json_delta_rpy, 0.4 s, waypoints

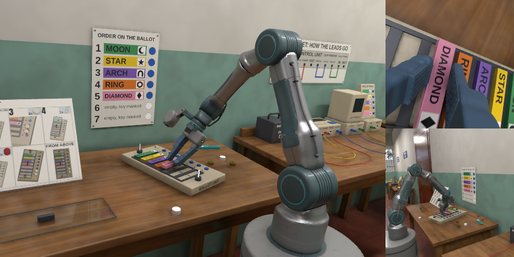R 497 227 75, 0 60 -80, 88 38 29, 21. Base. Camera -601 685 551, 86 -42 -28, -41 -91 10

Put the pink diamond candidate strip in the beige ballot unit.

{"arm": {"position": {"x": -0.2, "y": -1.5, "z": -0.7}, "grip": 0.00}, "base": {"forward": 0.0, "left": 0.1, "turn_left": 0.0}}
